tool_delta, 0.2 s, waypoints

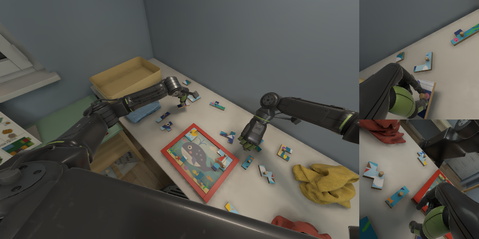R 320 538 239, -2 100 1, -52 0 -86, 14, tips 15 27 124, 15 67 125, 6 43 74, -10 40 66, -21 39 59. L 23 525 505, 0 100 1, -40 1 -92, 2, tips 15 -34 124, 17 -57 126, 7 -44 71, -10 -40 63, -21 -39 57. Base. Camera 607, 0 81 59, 100 0 0

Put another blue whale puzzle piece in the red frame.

R529462499501501534501t500500500i500500500m500500500r500500500l500500500 L516526499500500535498t500498500i500502499m500500500r500500500l500500500 B500500500
